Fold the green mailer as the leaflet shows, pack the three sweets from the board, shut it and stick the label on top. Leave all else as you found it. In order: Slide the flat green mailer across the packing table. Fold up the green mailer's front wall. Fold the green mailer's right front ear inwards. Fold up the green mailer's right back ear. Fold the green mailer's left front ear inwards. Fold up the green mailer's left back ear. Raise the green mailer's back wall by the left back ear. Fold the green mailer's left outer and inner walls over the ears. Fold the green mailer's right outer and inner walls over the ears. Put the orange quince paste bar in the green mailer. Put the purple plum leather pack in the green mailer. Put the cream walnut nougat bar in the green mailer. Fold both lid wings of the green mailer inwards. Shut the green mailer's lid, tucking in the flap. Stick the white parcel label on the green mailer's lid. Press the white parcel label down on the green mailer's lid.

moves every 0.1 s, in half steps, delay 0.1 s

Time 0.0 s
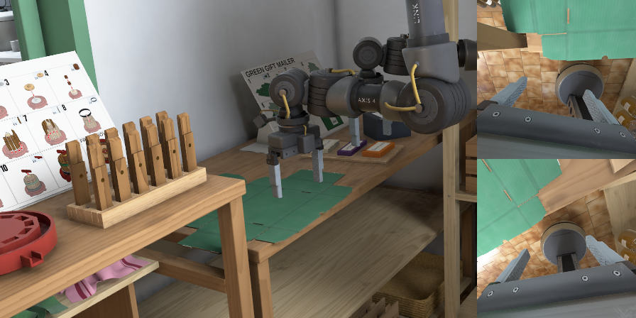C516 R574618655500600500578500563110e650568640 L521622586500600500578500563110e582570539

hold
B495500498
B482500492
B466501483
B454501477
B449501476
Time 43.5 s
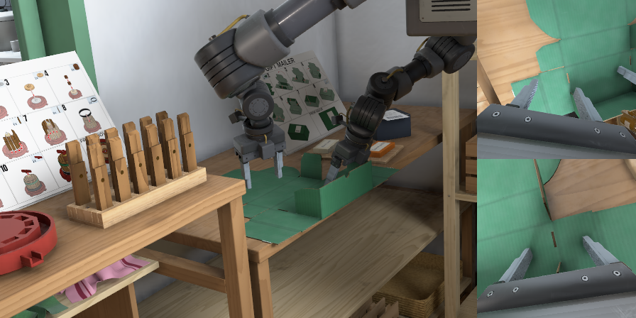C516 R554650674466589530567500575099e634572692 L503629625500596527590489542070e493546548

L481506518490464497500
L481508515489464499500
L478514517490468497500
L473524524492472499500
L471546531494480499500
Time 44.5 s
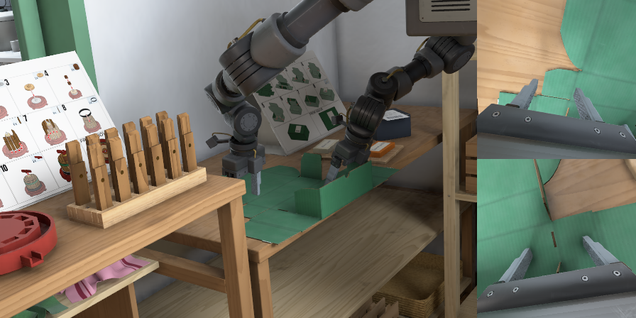C516 R554650674466589530567500575099e634572692 L491644636494599514565493576070e503550570

hold
hold
hold
L498506504
L498506507
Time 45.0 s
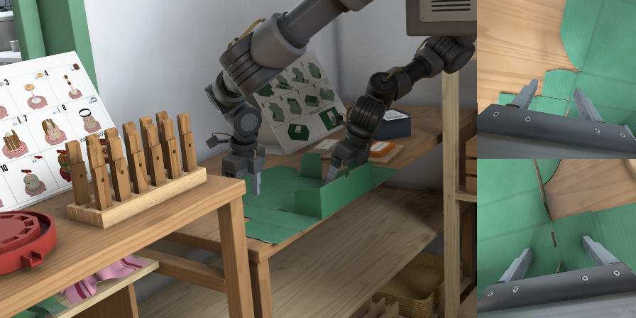C516 R554650674466589530567500575099e634572692 L491644636494599515565493576070e503550570

hold
hold
hold
L498516504
L499530506
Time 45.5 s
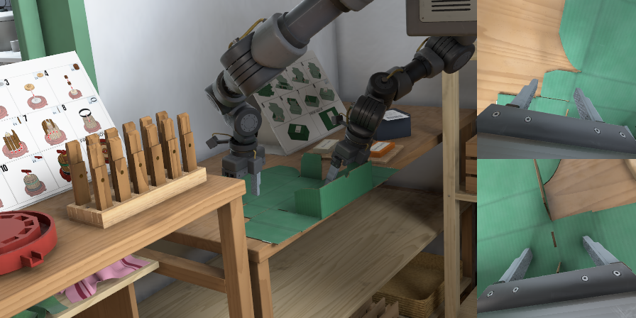C516 R554650674466589530567500575099e634572692 L491644636494599515565493576070e503550571

L501536507
L501534507
L504522512
L506508513
L508504517
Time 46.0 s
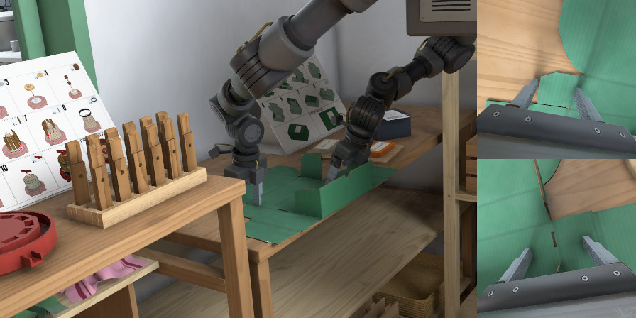C516 R554650674466589530567500575099e634572692 L492651638493599514565494576071e507553575

L508504517
L509496518503500498500
L509486518506500495500e489490496
R501526502501498502500 L512474519508500491500e482488486
L515468519508502491500
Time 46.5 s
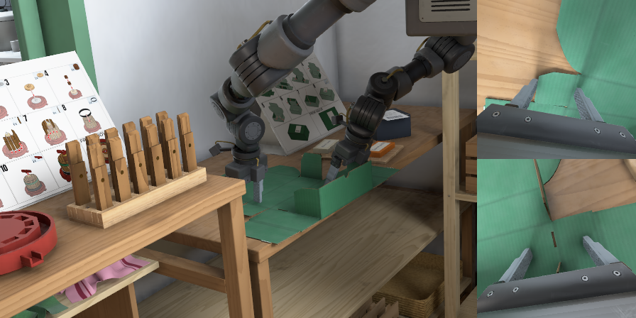C516 R554650674466589530567500574099e634572692 L492650639493599514565494576072e507552576

L518468519510502490500
L519468524510500490500
L520470525510500490500
L519474524510500490500
L510482513508500491500
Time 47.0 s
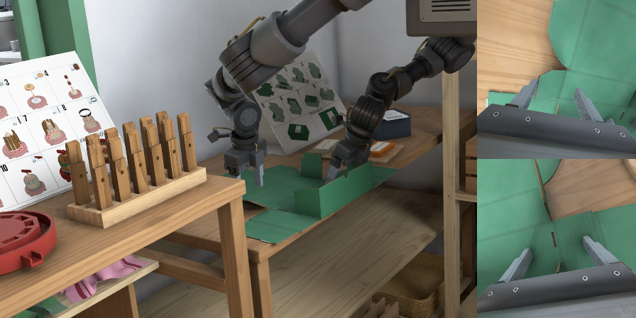C516 R554650674466589531567500574099e634572692 L494639641499598520564485575071e503549572

L499490498
R500526500 L485514484505500496500
L477536477505498496500
L481552482505498496500
L489552493505500496500
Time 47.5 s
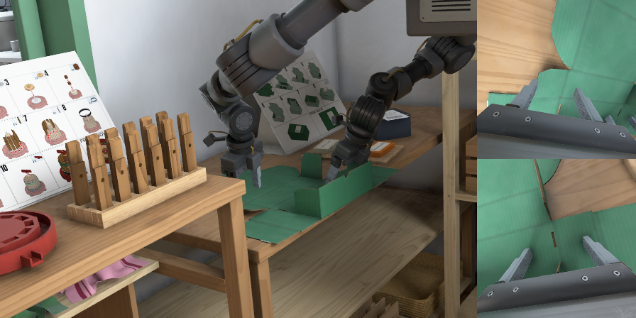C516 R554650674466589531567500574099e634572692 L492642638502597525563479574070e501550567

L502534506505500496500
L511512517505500496500
L513488520508500494500
L509470518512500493495
L517462522518504491500e481492466
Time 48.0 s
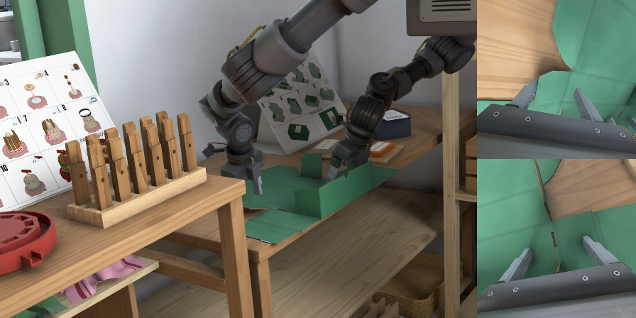C516 R554650674466589531567500574099e634572692 L493645639506595530562473573071e503553566

L524462527519510492491
R500526500 L530470532514520499500
L530484532509528505497
L525494526506532508500
L521502517503532508500
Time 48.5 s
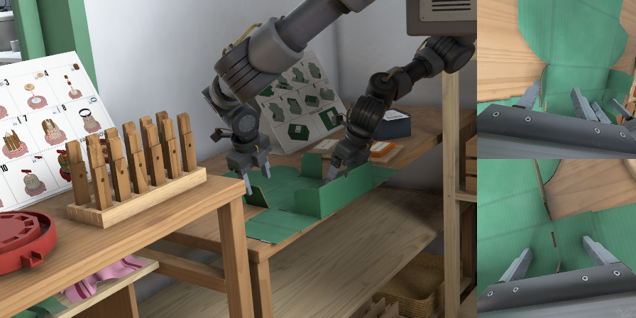C516 R554650674466589531567500574099e634572692 L500637646513591540573464558059e500552562

L517506512502532506500
L517508512501534504500
L521508519501536502500
L526512523500534500500
L525520526497532500500
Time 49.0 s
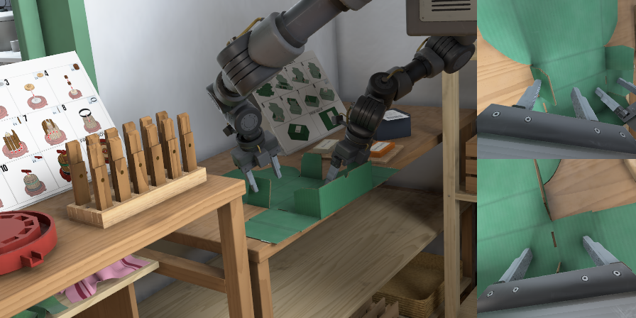C516 R554650674466589531567500574099e634572692 L506638650521591537589467531059e501549568

L524528524496530501500
L523538523495526507500
L518542519493522511500
L509530511495514507500
hold
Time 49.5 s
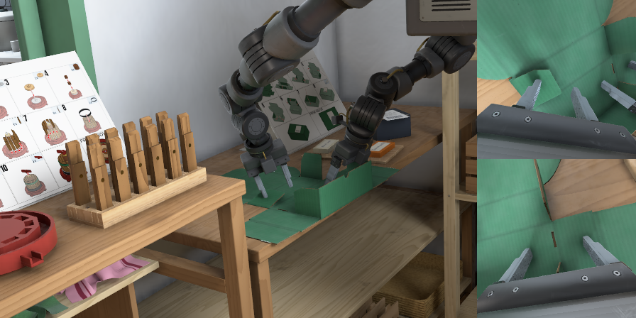C516 R554650674466589531567500574099e634572692 L512646654525593528595471511059e512548586

hold
hold
hold
L496502501500498500500
L488482494503488495500
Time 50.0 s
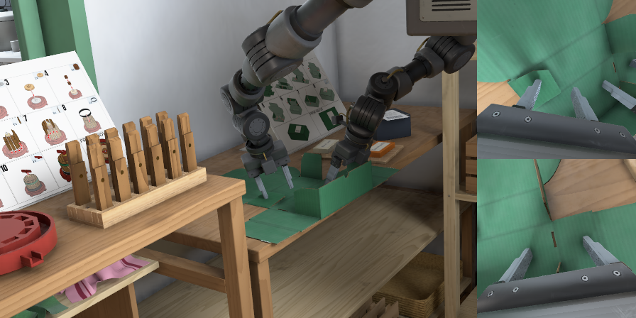C516 R554650674466589531567500574099e634572692 L513647655524593527596472509059e513548588

L479462486507478489500
L471460480505472491500
L471472480503468495500
L469486481502466499500
L469496481498466501460e480506452
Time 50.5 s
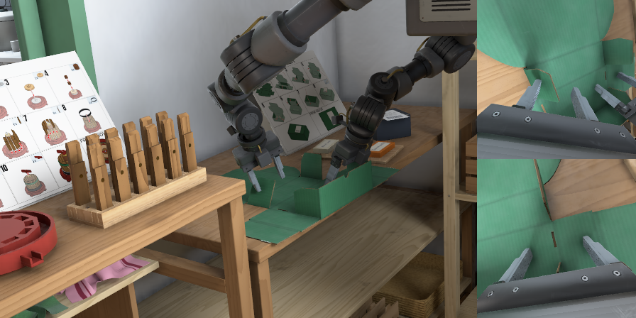C516 R554650674466589531567500574099e634572692 L507638650521591536590467530059e503549572

L471500490488468504460
L476504499478472507460
L477504506473474508469
L478504507472476507500
L478504505472476507500
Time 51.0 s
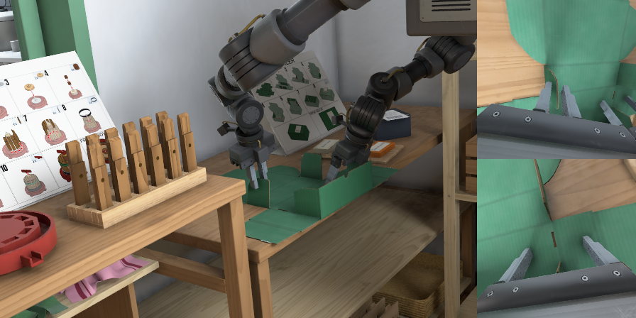C516 R554650674466589531567500574099e634572692 L500638648507596526579479557018e502548572

L478504505473476508500
L480506503473476508500
L480504503475478507500
L487502503482486504500
hold
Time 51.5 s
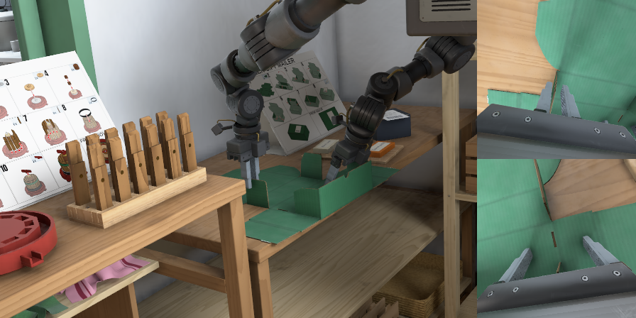C516 R554650674466589531567500574099e634572692 L495639648498600504566499575018e513543593

hold
hold
L497504502500500500500
hold
L500504503500500500495
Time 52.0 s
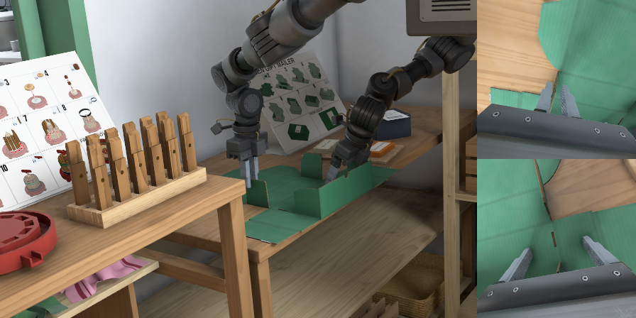C516 R554650674466589531567500574099e634572692 L495638648497600502565500576018e516541597

hold
L497504502500500500496
L497502502500500500496
L498502504500500500497
hold
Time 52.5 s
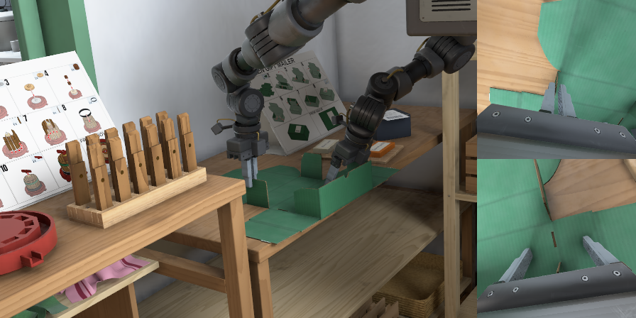C516 R554650674466589531567500574099e634572692 L495638648497600502565500576004e516542596

L500504503499500498497
hold
L500504500502500503500
L503498498509502511500
L503494495515502516500
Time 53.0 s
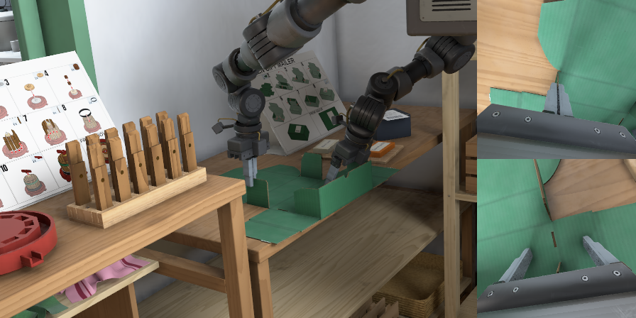C516 R554650674466589531567500574099e634572692 L495638648496600503565501576002e514542594

L507492492521502519505e455536408
L508492491521500524500
L511492491524500527500
L513492490524500527500
L516494488521500524500
